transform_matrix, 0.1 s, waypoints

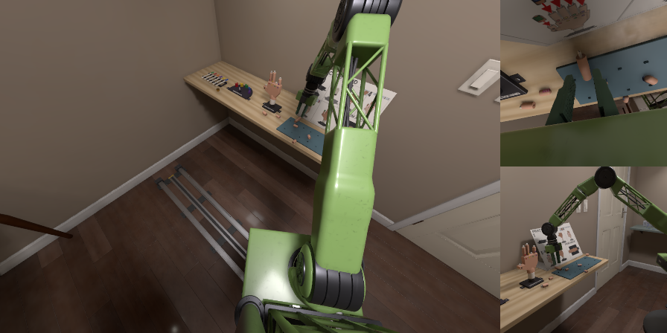R 917 -1 48, -19 15 -97, -62 -78 0, 30. Base. Camera 12 203 725, 57 7 -82, 12 -99 0
matrix: 0.762 -0.620 -0.187 0.917 -0.602 -0.784 0.150 -0.001 -0.240 -0.002 -0.971 0.048; gripper: 0.030
base: 0.000 0.000 0.000

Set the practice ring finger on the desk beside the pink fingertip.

matrix: 0.764 -0.618 -0.182 0.916 -0.601 -0.786 0.147 -0.001 -0.234 -0.003 -0.972 0.043
